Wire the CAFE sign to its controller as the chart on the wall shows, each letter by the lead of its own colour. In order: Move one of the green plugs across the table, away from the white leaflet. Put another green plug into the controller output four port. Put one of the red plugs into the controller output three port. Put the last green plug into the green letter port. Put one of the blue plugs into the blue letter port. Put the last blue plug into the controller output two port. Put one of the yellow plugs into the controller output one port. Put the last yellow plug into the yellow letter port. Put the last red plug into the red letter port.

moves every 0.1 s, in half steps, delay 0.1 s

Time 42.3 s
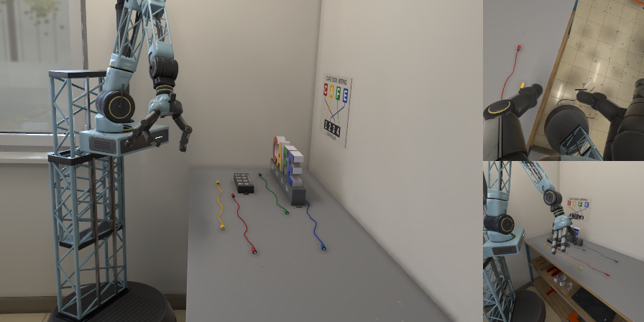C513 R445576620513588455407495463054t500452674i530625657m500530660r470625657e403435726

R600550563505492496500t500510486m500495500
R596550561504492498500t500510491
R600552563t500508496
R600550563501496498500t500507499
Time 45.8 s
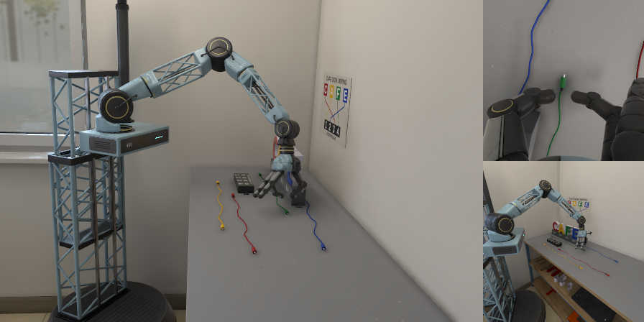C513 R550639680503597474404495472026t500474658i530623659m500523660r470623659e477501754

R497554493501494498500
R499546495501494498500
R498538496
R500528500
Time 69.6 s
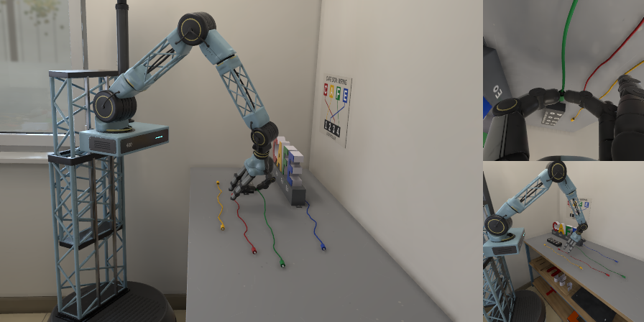C513 R518632699498593536406511466006t500482658i530605672m500511661r470594677e453470683

R489474540479496469500t500516490i500496502m500476483
R489476540478494468500t500517489i500495502m500474482
R491478541477494469500
R491480541476494471500i500496502
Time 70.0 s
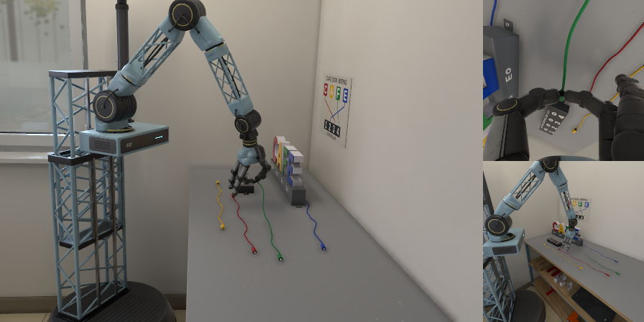C513 R517627708519596522412526460006t500482658i530599674m500511661r470594677e445460691

R491482541474492473500t500515490i500496502m500476484
R491482541474492473500t500516490m500476483
R491486537474494477500t500517489m500475482
R494490534476494481500i500499500
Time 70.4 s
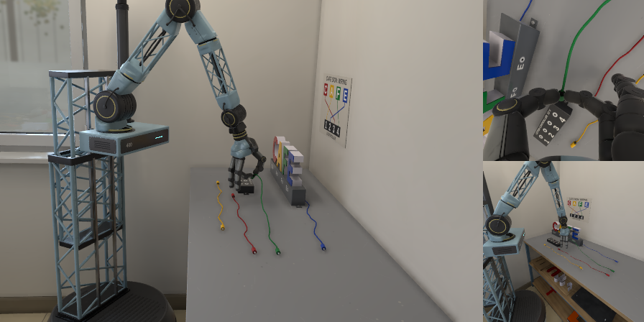C513 R515623715537593507420535450006t500482658i530595676m500511661r470594677e441454705

R494492534477494484500
R493492531476496485500e496494587
R493490531474496484500e498498581
R494492534472496485500e500502580
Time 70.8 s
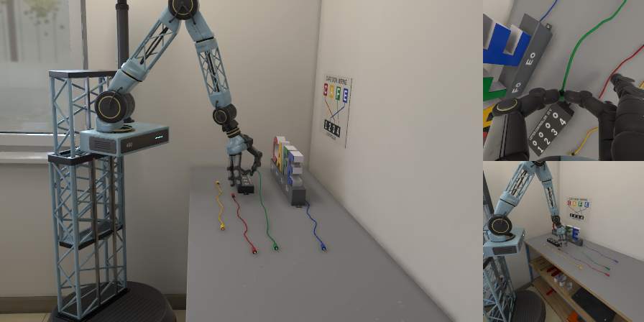C513 R514621722547588494427535441006t500482658i530594676m500511661r470594677e440452721

R493494538469496486500e503508584
R491496541468496487500e507512581
R490496543465496488500e511518575
R489498545463498491500e515524579
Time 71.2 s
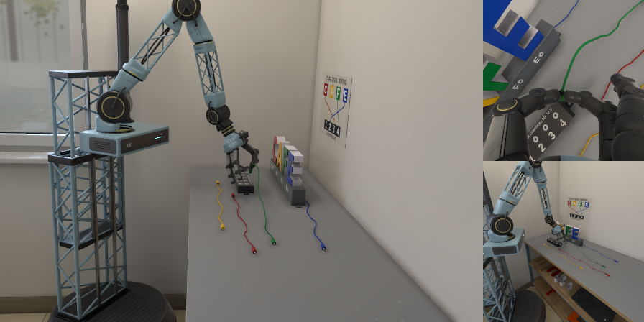C513 R513620728555581480432530433006t500482658i530594676m500511661r470594677e441453733

R490502548462498493500
R490504550462498493500
R489510552463500496500
R490516555464502497500
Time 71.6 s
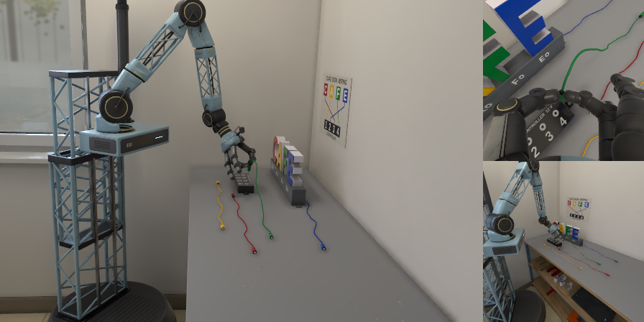C513 R511619738561569460435513425006t500482658i530594676m500511661r470594677e444461754

R489524552469502497500
R491532546476502497500
R493534531487502499500t500515490m500477484
R496532518t500514491i500499500m500479486r500499500
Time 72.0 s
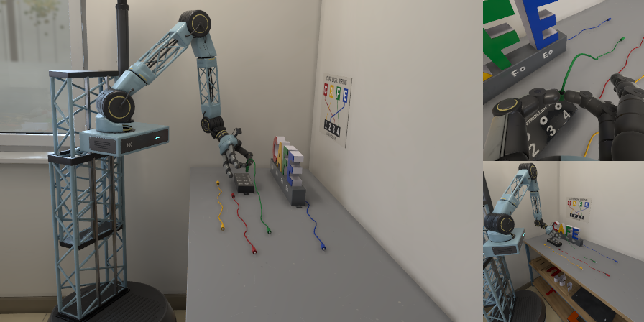C513 R509624747561558446435499424006t500482658i530594676m500511661r470594677e448471769

R499520506t500510493i500497502m500484490r500497501
Rt500508495i500498501m500488493r500498501
Ri500499500r500500501
Ri500501499r500501500
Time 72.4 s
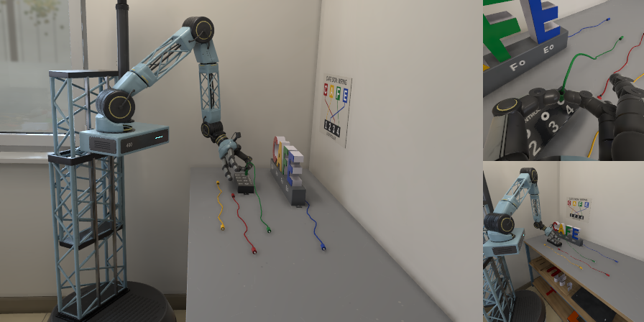C513 R509627749561558445434498425006t500482658i530592678m500511661r470592677e449474771

R500500500
hold
Ri500502500r500501499
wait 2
R501506498499500502500
R502512497
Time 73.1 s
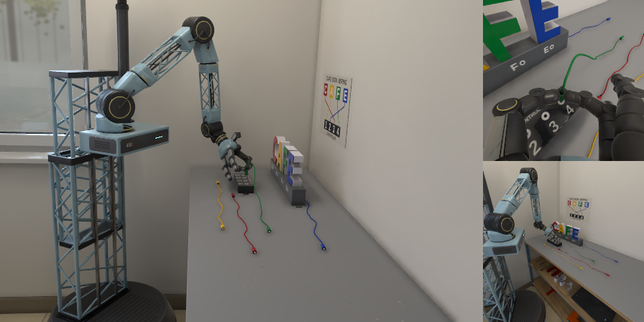C513 R509627749561558446434498425006t500482658i530595677m500511661r470594677e449474771

R505516496
R504516498497498501500
R501516498
R499518497499500502500
